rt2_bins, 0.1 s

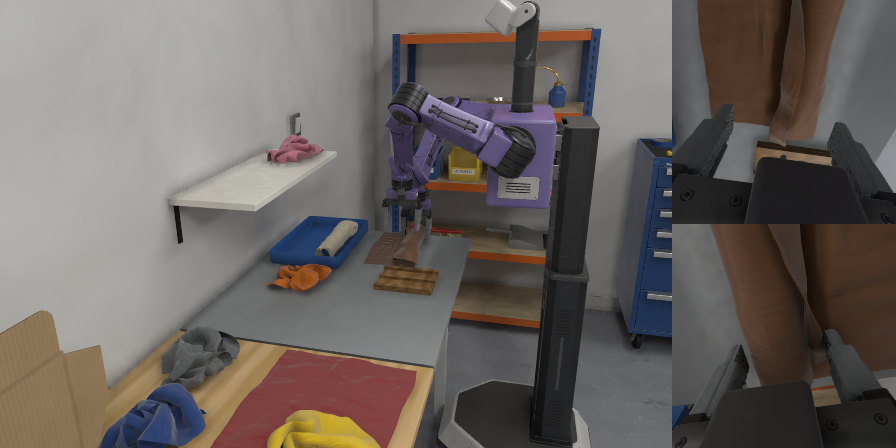R 378 -165 32, 0 0 -100, 100 -1 0, 76. L 397 6 117, 0 0 -100, -100 3 0, 94. Base. Camera 57 1772 732, 29 -90 -32, -95 -30 -3

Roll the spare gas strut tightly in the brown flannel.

0 128 128 128 128 128 128 73 128 128 128 128 128 128 1 128 128 128
